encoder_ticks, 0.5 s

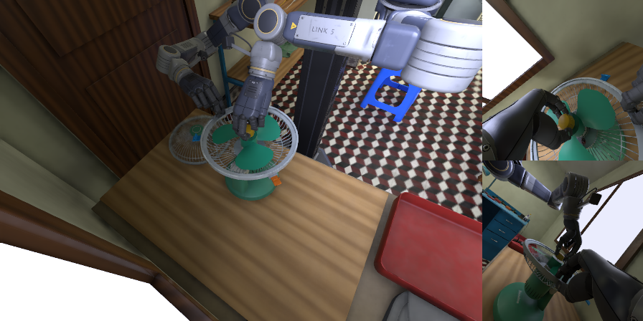R joints 75 54 -76 102 122 -65 -63, 431 -131 227, 17 63 -76, 19 74 65, 0, tips 15 41 123, 24 56 126, 5 57 126, -10 43 56, -22 41 51. L joints 15 107 -88 102 70 -91 94, 465 0 254, 0 0 -100, -99 -11 0, 23, tips 16 -27 124, 24 -65 125, 6 -65 125, -10 -43 56, -22 -42 51. Torso joints 567. Base. Camera 788 240 686, -44 -38 -82, -56 82 -8
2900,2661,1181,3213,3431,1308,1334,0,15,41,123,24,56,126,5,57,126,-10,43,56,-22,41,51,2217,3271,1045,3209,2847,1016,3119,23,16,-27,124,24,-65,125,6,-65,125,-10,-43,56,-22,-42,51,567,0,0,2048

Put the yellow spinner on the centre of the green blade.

2900,2659,1180,3212,3429,1309,1333,0,19,63,113,21,40,119,5,40,117,-10,44,55,-21,41,51,2411,3177,1120,3213,3009,1336,2354,8,17,-50,117,22,-52,121,6,-55,121,-10,-43,55,-21,-41,51,567,0,0,2048
